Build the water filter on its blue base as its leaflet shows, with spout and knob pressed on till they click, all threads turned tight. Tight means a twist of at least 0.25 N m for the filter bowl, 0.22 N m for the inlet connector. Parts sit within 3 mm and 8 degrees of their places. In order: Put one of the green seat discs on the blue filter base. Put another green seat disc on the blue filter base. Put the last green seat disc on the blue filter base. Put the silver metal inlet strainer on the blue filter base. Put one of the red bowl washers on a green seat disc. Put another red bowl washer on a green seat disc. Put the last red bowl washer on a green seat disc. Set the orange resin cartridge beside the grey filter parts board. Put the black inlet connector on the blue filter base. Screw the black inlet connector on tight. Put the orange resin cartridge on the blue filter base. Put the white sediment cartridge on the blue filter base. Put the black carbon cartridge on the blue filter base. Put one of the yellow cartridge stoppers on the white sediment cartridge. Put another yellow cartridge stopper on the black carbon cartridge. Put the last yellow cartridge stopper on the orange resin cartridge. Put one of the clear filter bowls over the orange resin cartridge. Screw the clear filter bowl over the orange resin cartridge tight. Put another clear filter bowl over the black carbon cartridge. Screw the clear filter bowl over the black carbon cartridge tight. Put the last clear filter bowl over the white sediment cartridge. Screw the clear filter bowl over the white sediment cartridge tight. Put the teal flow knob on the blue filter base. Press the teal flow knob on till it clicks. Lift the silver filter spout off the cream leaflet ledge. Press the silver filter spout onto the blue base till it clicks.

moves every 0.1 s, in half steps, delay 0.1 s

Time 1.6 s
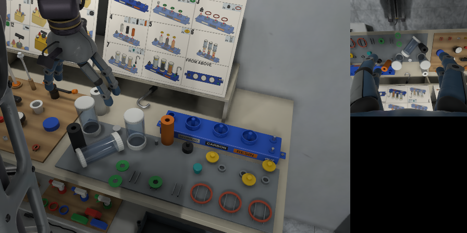C546 R452613382500600500405500531126t518426647i518574647m482574647r482426647e460516294

hold
R502510497t500504500i500496500m500496500r500504500
R505528491t500507500i500493500m500493500r500507500
R510552483t500510500i500490500m500490500r500510500
R515576476497500501500t500510500i500490500m500490500r500510500
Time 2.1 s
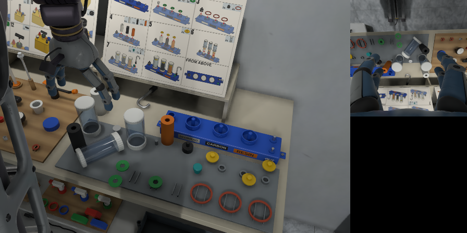C546 R453617381500600500405500531120t518432647i518568647m482568647r482432647e460516294

R515592472496500502500t500509500i500490500m500490500r500510500
R516598470496500502500t500506500i500490500m500490500r500510500
R519598469497500501500t500505500i500489500m500489500r500511500
R519600469497500501500t500505500i500489500m500489500r500511500
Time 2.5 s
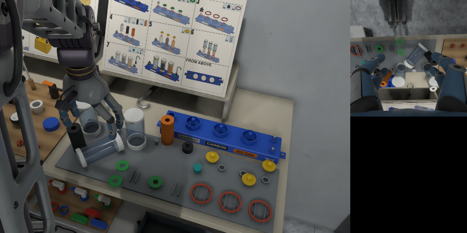C546 R457640373499600497405500531094t518443647i518554647m482554647r482446647e461519301

R518600467496500502500t500507500i500489500m500489500r500511500
R518600467495500501500t500508500i500489500m500489500r500511500
R519598469t500508500i500489500m500489500r500511500
R518594471498502499500t500508500i500489500m500489500r500511500
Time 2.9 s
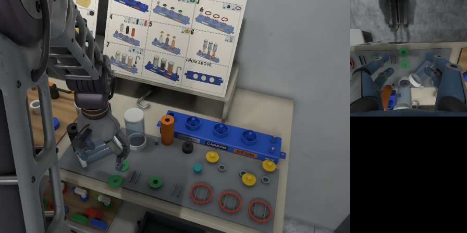C546 R461662366498600494405500531072t518452647i518541647m482541647r482459647e462524313

R515578476t500508500i500489500m500489500r500511500
R509556485500500500500t500508500i500495500m500495500r500505500
R505532491t500509500i500495500m500495500r500505500
Rt500510500
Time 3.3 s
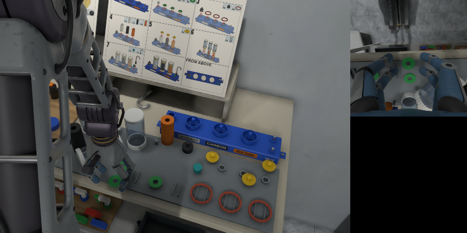C546 R463675362498600494405500532053t518462647i518532647m482532647r482468647e463529322

R499502497t500504499i500492498m500492498r500508498
Rt500514497i500478494m500478494r500522494
Rt500503500i500501500m500501500r500499500
R500504500
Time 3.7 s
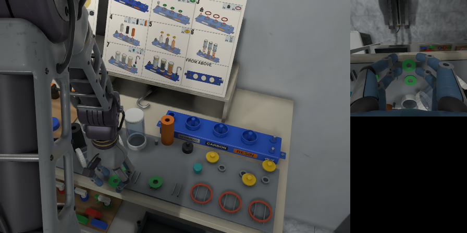C546 R463675362498600494405500532027t518475645i518518644m482518644r482482644e463529322

R499514497
R498522496i500505501m500505501r500495501
R497522498
R500516500
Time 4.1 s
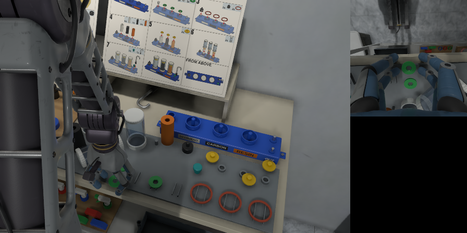C546 R462679362498600494405500532042t518471647i518529647m482529647r482471647e463531324

hold
R500502500
hold
Rt500501500i500499500m500499500r500501500
Rt500504500i500496500m500496500r500504500
Rt500508500i500492500m500492500r500508500
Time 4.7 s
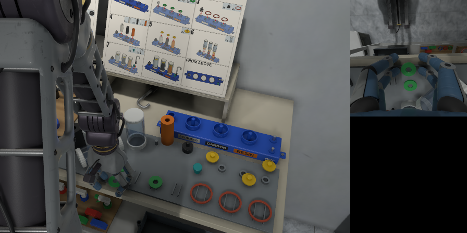C546 R462680362498600494405500532040t518472647i518528647m482529647r482471647e463532326

Rt500510500i500490500m500489500r500511500
Rt500505500i500489500m500487500r500513500
Rt500506500i500494500m500494500r500506500
Rt500502499i500498499m500497499r500503499
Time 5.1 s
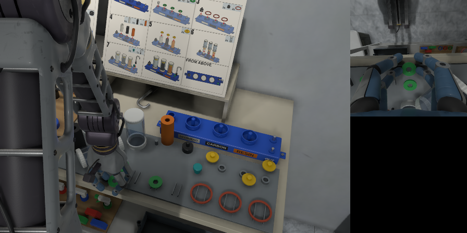C546 R462680362498600494405500532020t518481647i518517647m482524648r482479648e463532326

Rt500505498i500495497m500491496r500508496
Rt500504498i500494497m500489496r500510496
Rt500504499i500494498m500489497r500510497
Rt500504499i500495499m500490498r500509498
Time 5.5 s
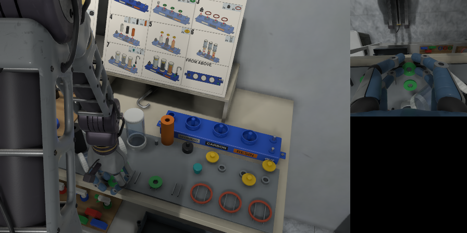C546 R462680362498600494405500532009t518487645i518512644m482521646r482481646e463532326

Ri500495499m500488497r500511497
Rt500503499i500495498m500487496r500512496
Rt500503499i500496498m500486496r500514496
Rt500503499i500496498m500484495r500515495
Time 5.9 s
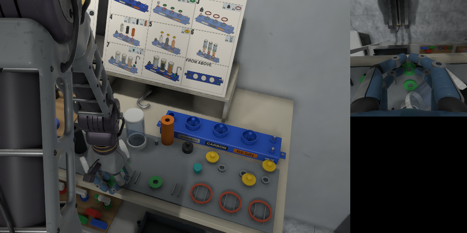C546 R462680362498600494405500532001t518490644i518507643m482521646r482481646e463532326

Rt500503498i500496498m500483494r500516494
Rt500503498i500496498m500482493r500517493
Rt500504498i500495498m500480493r500519493
Rt500497501i500505502m500490497r500509497
Rt500494503i500509504m500495499r500504499
hold
Rt500501499i500498499m500487496r500512496
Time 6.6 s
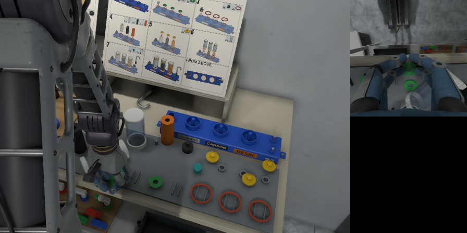C546 R462680362498600494405500532006t518488645i518510644m482521646r482481646e463532326

Rt500509496i500487494m500480493r500519493
Rm500479492r500520492
hold
Rt500501500i500499500m500484495r500515495
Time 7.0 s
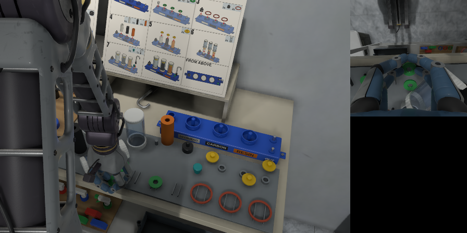C546 R462680362498600494405500532000t518492643i518505642m482521646r482481646e463532326

Rt500493503i500509504m500495499r500504499
hold
hold
Rt500503498i500496498m500487496r500512496
Rt500510496i500487494m500480493r500519493
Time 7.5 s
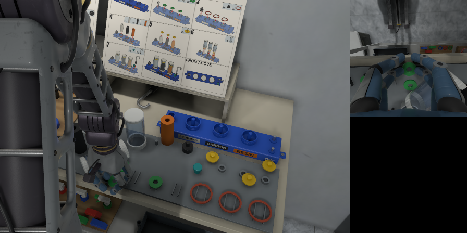C546 R462680362498600494405500532009t518486645i518512645m482521646r482481646e463532326

Rt500510496i500486494r500520493
Ri500492496m500479492r500520492
Rt500500499i500499500m500484495r500515495
Rt500493503i500509504m500495499r500504499
hold
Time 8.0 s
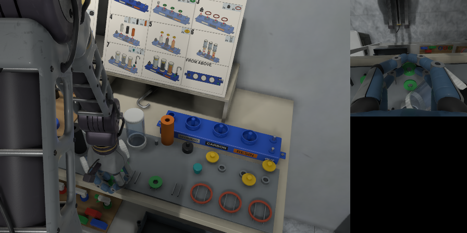C546 R462680362498600494405500532000t518491643i518505642m482521646r482481646e463532326

Rt500498501i500504501m500491497r500508497
Rt500506497i500492496m500483494r500516494
Rt500510495i500487493m500479492r500520492
Rt500507497i500489495
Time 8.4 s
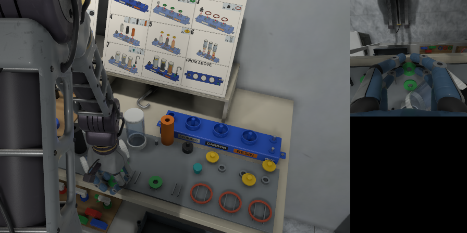C546 R462680362498600494405500532000t518491643i518507643m482521646r482481646e463532326

Ri500494497
R504492500t500497502i500504502m500489497r500510497
R511472505t500493503i500509504m500495499r500504499
R536456515499508502500
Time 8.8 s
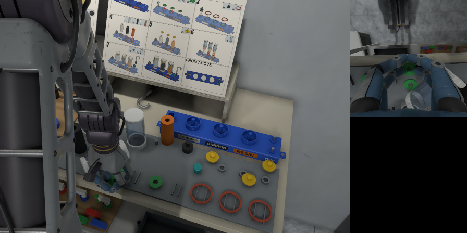C546 R464677362498600494405500532002t518490644i518508643m482521646r482481646e464530324

R565448528500518500500t500499501i500502501m500491498r500508498
R587450534498528499500t500507497i500491496m500484494r500516494
R595456540498536499500t500510496i500486494m500480492r500520492
R597466545500542500500i500489495
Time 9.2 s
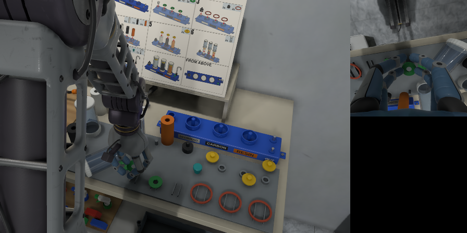C546 R481666369496600494414500550000t518492643i518505642m482520647r482481646e473527318

R593472547501546498500t500504498i500494497
R590478553499548497500t500497501i500504502m500490497r500510497
R588484556498550499500t500493502i500509503m500495498r500505498
R586490559500550500500
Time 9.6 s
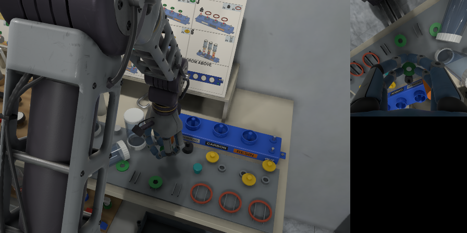C546 R501661380494600495437500578002t518489644i518507643m482520647r482481646e483531321

R586492562501548498500t500499500i500502500m500492497r500509497
R584496566501548498500t500507497i500492496m500484494r500516494
R585502568501546498500t500510496i500487494m500480492r500520492
R584506570500540500500i500489496
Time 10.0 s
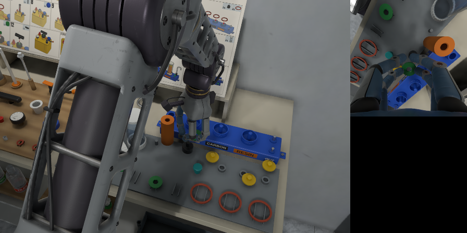C546 R520660394494600497469500595000t518492643i518505641m482521646r482481646e493539329

R582508569500534500500t500504499i500494498
R567514555501524498500t500497502i500504502m500490497r500510497
R544522536501512498500t500493503i500509504m500495499r500505499
R521518520
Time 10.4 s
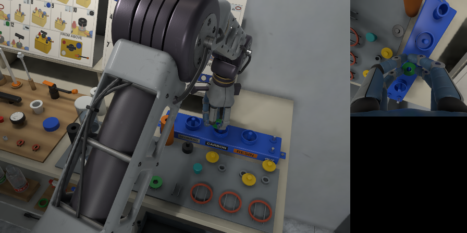C546 R535663406493600498488501599002t518490644i518508643m482521646r482481646e501551337

R507508507t500499500i500502500m500492497r500509497
Rt500507497i500491496m500484494r500516494
R500500500t500510496i500486494m500480492r500520492
Ri500489496
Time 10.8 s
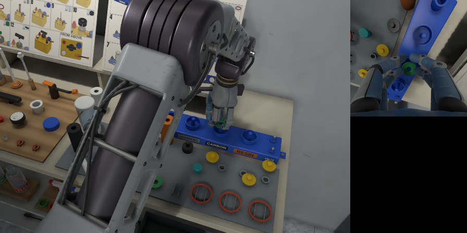C546 R536664406493600499488501599000t518492643i518505642m482520646r482481647e502552337

R500500500501500503500t500504498i500494497
R502498497501500505500t500497501i500504502m500490497r500510497
R503500495500500504500t500493502i500509503m500496498r500505498
R501502498
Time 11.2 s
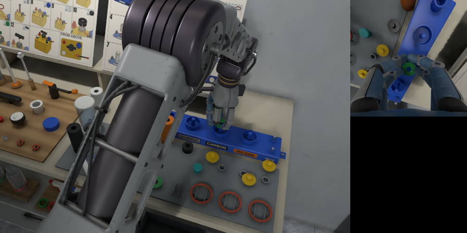C546 R536664406491600499488500599002t518489644i518507643m482520646r482481647e503552337

R500508500t500499501i500502501m500492498r500509497
R500510500t500507498i500492497m500484495r500516494
R500512500t500510496i500487494m500480492r500520492
R500510500m500480492
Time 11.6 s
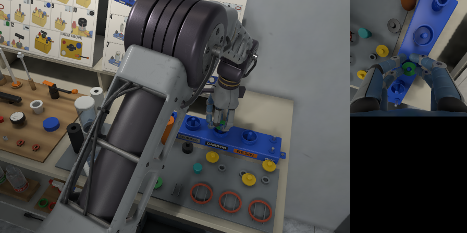C546 R536666406491600499488500599000t518491644i518507643m482521646r482481646e503553337

R500500500t500504498i500494497
Rt500496502i500504502m500490497r500510497
Rt500493503i500509504m500495499r500505499
hold
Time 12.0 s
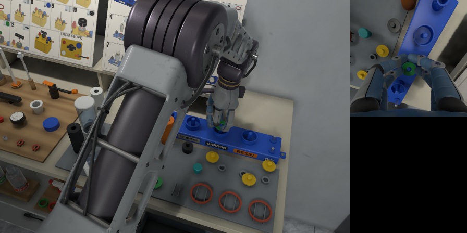C546 R536666406491600499488500599002t518489644i518508643m482520646r482481647e503553337

hold
Rt500499500i500502500
Ri500500499m500495498r500506498
R500494500t500505497i500492496m500487495r500513495
R500484500t500510496i500485494m500480492r500520492
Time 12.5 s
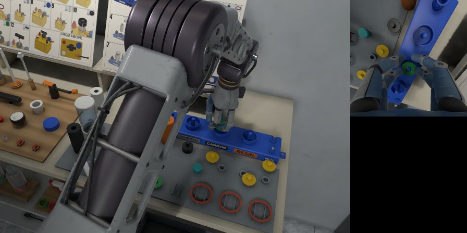C546 R536665406491600499488500599008t518487645i518511644m482520646r482481647e503552337

R500482500t500509496i500487495
Ri500493497
Rt500501500i500499500m500485495r500515494
Rt500493503i500509504m500496499r500505499
hold
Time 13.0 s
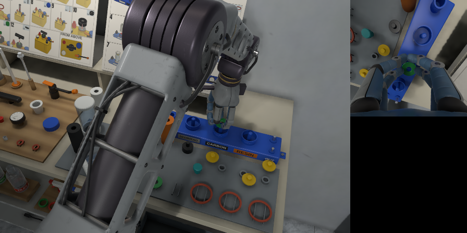C546 R536663406491600499488500599000t518492643i518504642m482520646r482481647e503551337

R500502500499500502500t500495502
R501504498498500503500t500504498i500496498m500488496r500512495
R501508498498500503500t500510496i500487494m500481493r500520492
R501508498i500487494m500480492r500520491
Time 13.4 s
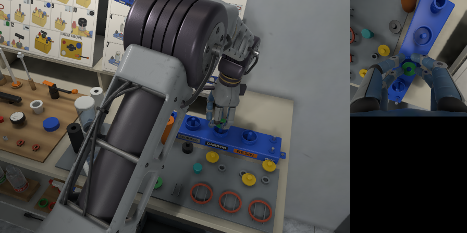C546 R536664406489599498488501599005t518488644i518510644m482521647r482481647e503553337

R500510500i500492496
R500510500t500500499i500499500m500485495r500515494
R500512500t500493502i500509503m500495498r500504498
R500510500
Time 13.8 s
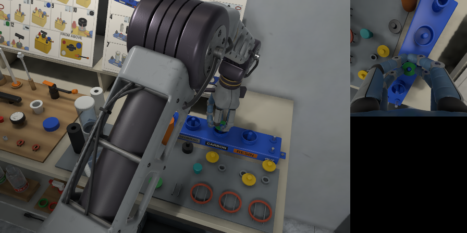C546 R536666406488599497488501599000t518491643i518505642m482521647r482481647e504554338

R500512500t500496502i500506502m500494498r500506498
R500512500t500505499i500495498m500486495r500514495
R500512500t500510496i500486494m500480492r500520492
hold
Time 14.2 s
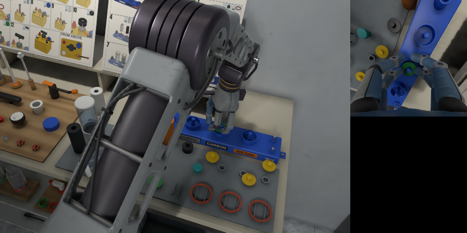C546 R536668406489599497488501599007t518487645i518511644m482520646r482480646e504555338

R500502500i500493497
Rt500497501i500503501m500489496r500511496
Rt500493503i500509504m500496499r500505499
hold
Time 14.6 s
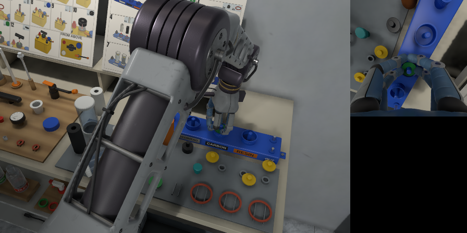C546 R536669406489599498488501599000t518491643i518506642m482520646r482480646e504555339

Rt500492502i500510503m500499499r500501499
Rt500489501i500513502m500504500r500495500
Rt500486501i500516501m500508500r500491500
Ri500513501m500509501r500491501
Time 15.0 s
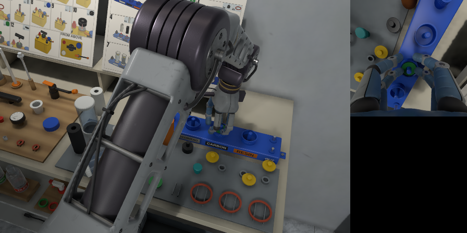C546 R536669406489599498488501599029t518477646i518522646m482522646r482478646e504555339

R500500500m500508501r500491501
Rm500508501r500495500
Rm500508501r500498500
Rm500502500
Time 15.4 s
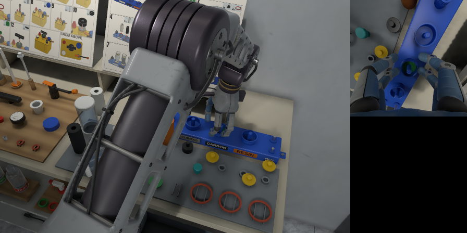C546 R536669406489599498488501599042t518471647i518529647m482531647r482470647e504555339

Rm500499500r500501500
hold
hold
R500498500
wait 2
